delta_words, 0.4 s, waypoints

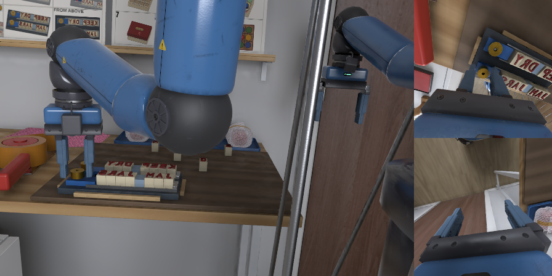R 335 151 853, 0 100 0, -100 0 6, 94. L -234 239 622, 0 100 1, 97 0 23, 34. Base. Camera 288, 1 25 97, 100 -6 0

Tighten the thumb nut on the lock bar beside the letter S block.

R right 0 L right 0 ccw 17 close 25 B500500500
